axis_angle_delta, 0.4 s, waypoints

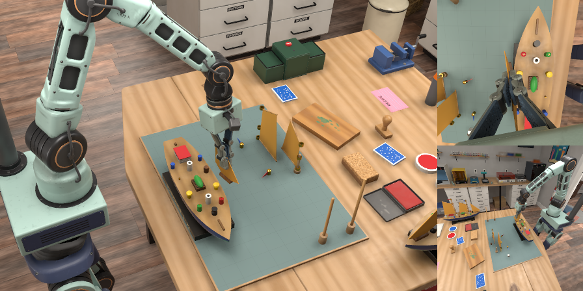R 435 -84 198, 5 -16 -99, -97 -23 -1, 0. Base. Camera -90 -999 1254, 35 64 -69, 89 -46 3

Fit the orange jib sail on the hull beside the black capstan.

position: -5.0 -8.3 1.0; rotation: -0.02 0.04 -1.00 12.4; gripper: 0.0
